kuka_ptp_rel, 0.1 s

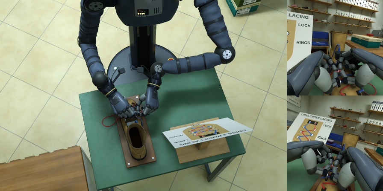R joints -2 15 -5 119 44 -48 0, 515 -120 83, 34 55 -76, 86 14 49, 0, tips 18 36 106, 19 53 108, 6 44 71, -10 40 63, -21 40 57. L joints 55 20 -94 107 -18 -63 135, 514 -110 80, 37 -69 -63, -93 -21 -31, 0, tips 17 -36 107, 19 -52 109, 7 -44 66, -10 -42 59, -21 -41 53. Torso joints 703. Base. Camera 1085 -153 1589, -40 5 -92, 14 99 -1

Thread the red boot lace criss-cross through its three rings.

R: SET_thumb({thumb_x 0.0, thumb_y 0.0, thumb_z -1.0})
R: SET_index({index_x 0.0, index_y -1.0, index_z -1.0})
R: SET_ring({ring_x 0.0, ring_y -0.1, ring_z -1.5})
